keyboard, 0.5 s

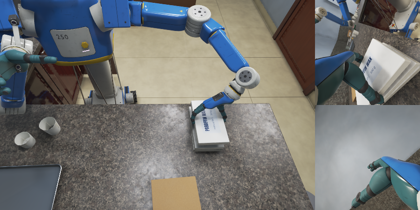R -267 287 269, 92 -17 -36, -39 -28 -88, 96, tips 15 -12 123, 21 106 124, 4 106 125. L 223 672 360, 1 91 -42, 100 0 4, 96, tips 16 15 121, 21 -116 117, 5 -116 119. Camera 1558, 1 84 54, 100 -1 0

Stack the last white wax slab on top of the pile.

L> a1 f10 index 1 -1 -1
